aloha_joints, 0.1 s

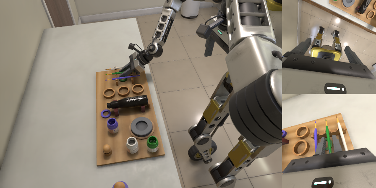R joints 26 74 -78 104 -29 -40 -63, 434 -402 40, 82 -12 -56, -15 -99 0, 24. L joints 105 17 -71 130 -64 98 -63, 214 28 371, 0 0 -100, 0 -100 0, 110. Torso joints 456. Base. Camera 535 413 763, -16 -66 -74, -96 29 -5
[1.836, 0.290, -1.241, 2.263, -1.113, 1.707, -1.094, 1.00, 0.456, 1.284, -1.360, 1.809, -0.502, -0.692, -1.105, 0.21, 0.456, 0.000, 0.000, 0.000]

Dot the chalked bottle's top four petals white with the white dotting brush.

[1.836, 0.290, -1.241, 2.262, -1.113, 1.707, -1.094, 1.00, 0.457, 1.284, -1.360, 1.809, -0.501, -0.692, -1.106, 0.21, 0.456, 0.000, 0.000, 0.000]
